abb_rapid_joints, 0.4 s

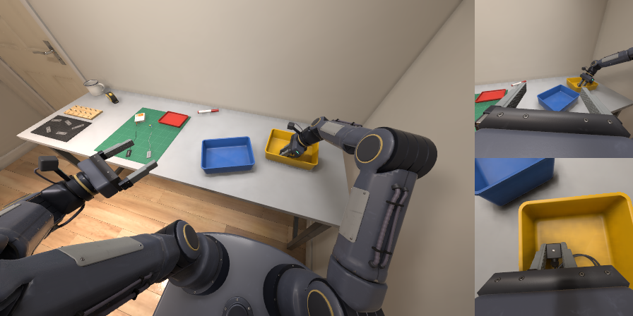R joints -14 52 -13 72 24 56 85, 589 -47 26, 3 50 -87, 100 -6 0, 27. L joints 41 -26 -41 129 60 90 52, 239 365 283, 92 -38 -7, -38 -92 -2, 110. Torso joints 417. Camera 44 22 624, 59 18 -78, 29 -96 0
T_ROB_R: MoveAbsJ [-13.9,52.5,-13.3,72.2,24.5,55.8,85.0], vmax, fine, tool0;
T_ROB_R: g_MoveTo 27.4;
T_ROB_L: MoveAbsJ [40.7,-26.2,-41.4,128.8,60.4,89.6,51.8], vmax, fine, tool0;
T_ROB_L: g_MoveTo 110.0;
Set_torso [416.5];

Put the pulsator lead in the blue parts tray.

T_ROB_R: MoveAbsJ [-14.8,51.0,-13.8,71.7,24.0,57.7,86.2], vmax, fine, tool0;
T_ROB_R: g_MoveTo 1.2;
